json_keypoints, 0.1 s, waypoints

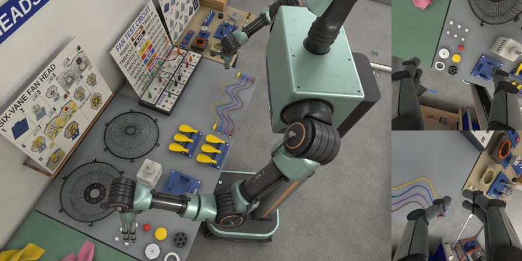R 209 -516 962, -1 -45 -89, 20 -88 44, 19, tips 0 -19 145, 12 18 147, -12 18 146. L 530 340 1080, 0 0 -100, 0 -100 0, 126, tips 0 75 145, 12 -74 147, -12 -74 147. Base. Camera 355 581 2070, -1 -51 -86, -100 -5 5
{"right": {"points": [210.8, -461.8, 1068.7, 205.4, -498.7, 952.9, 213.2, -533.2, 970.3], "thumb": [0.0, -18.6, 145.2], "index": [11.5, 18.2, 146.9], "middle": [-11.5, 17.6, 146.3]}, "left": {"points": [530.3, 339.6, 1199.6, 529.9, 266.6, 1079.6, 530.0, 412.7, 1079.6], "thumb": [0.0, 75.1, 145.4], "index": [11.5, -74.1, 146.5], "middle": [-11.5, -74.1, 146.5]}, "base": [0.0, 0.0, 0.000]}

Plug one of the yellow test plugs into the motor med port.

{"right": {"points": [160.8, -471.8, 1022.7, 126.4, -534.9, 924.6, 151.0, -560.8, 940.5], "thumb": [0.0, -18.9, 145.2], "index": [11.5, 18.8, 146.8], "middle": [-11.5, 17.3, 146.3]}, "left": {"points": [530.2, 339.7, 1199.6, 530.0, 266.6, 1079.6, 530.0, 412.7, 1079.6]}, "base": [0.2, 0.4, 0.001]}
